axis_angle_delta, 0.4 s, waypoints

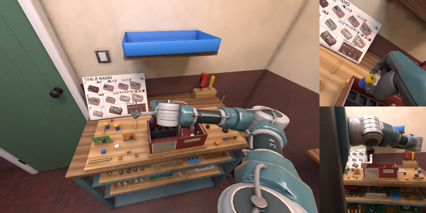R 510 -236 210, 32 1 -95, 88 -38 29, 11, tips 15 28 124, 16 64 125, 6 45 63, -10 43 56, -22 42 51. Base. Head -31 40. Camera 125 -48 629, 66 -39 -64, -51 -86 0

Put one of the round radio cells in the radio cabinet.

position: -0.1 -0.1 -6.1; rotation: 0.15 -0.99 0.01 0.9; gripper: 0.0; thumb: 0.1 1.1 -0.3; index: 0.1 -1.1 -0.3; middle: 0.0 0.0 0.0; ring: 0.0 0.0 0.0; little: 0.0 0.0 0.0
base: 0.0 0.0 0.0
